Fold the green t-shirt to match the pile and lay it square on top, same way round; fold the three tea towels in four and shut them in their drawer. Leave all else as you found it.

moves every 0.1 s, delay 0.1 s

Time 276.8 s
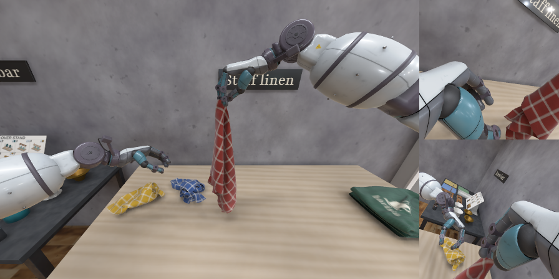C523 R514517377468594511412466532000t520566647i533556650m505570655e631529301 L451586380585550486484499401040t522472653i530411654m506412654e341570266 E500523

L515521523500506495500
L516521522499507495500
L518521523498508494500
L520522523498508494500e530524531
L524522523498508494500
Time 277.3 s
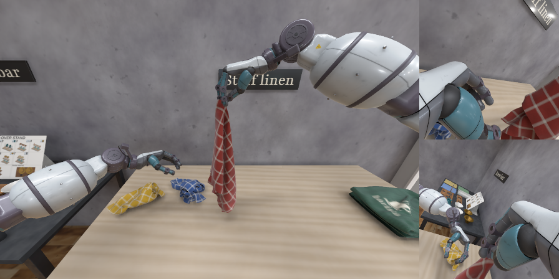C523 R514517377468594511412466532000t520566647i533556650m505570655e631529301 L460597392587540472470499405040t522472653i530411654m506412654e355584282 E500523

L527521523498509494500
L530521521497509494500
L531520519497509495500
L531519515498509495500
L530517511498508494500e540512525
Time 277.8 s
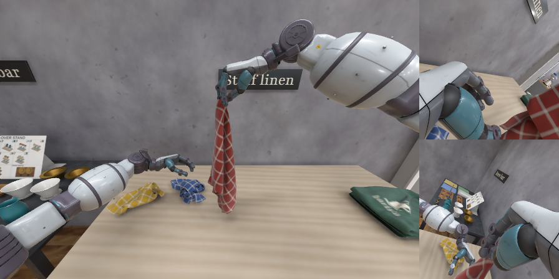C523 R514517377468594511412466532000t520566647i533556650m505570655e631529301 L475608402585529456454499411040t522472653i530411654m506411654e378596299 E500523

L529515504497508495500
L527512497498507496500
L527512491
L527510487500501499500
L525506484
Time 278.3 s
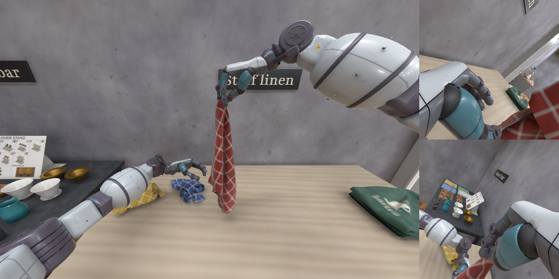C523 R514517377468594511412466532000t520566647i533556650m505570655e631529301 L490615401581521445444500417040t522472653i530411654m506411654e390602304 E500523

L522505483e495506494
L517503485e494503495
L512501489
L506501494
hold
